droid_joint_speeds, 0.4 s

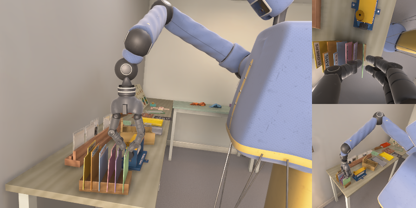R joints 118 -11 -114 103 -55 25 9, 540 285 168, -7 -2 -100, -96 -27 8, 8, tips 0 -16 177, 15 14 178, -15 14 178. Torso joints 706. Camera 299 844 428, 25 -95 -17, -96 -27 9

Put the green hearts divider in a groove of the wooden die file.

[-0.03, -0.01, -0.02, 0.00, 0.01, -0.03, 0.00, 0.95, 0.000, 0.000, 0.000, 0.000, 0.000, 0.000, 0.000, 0.000, 0.000, 0.000]
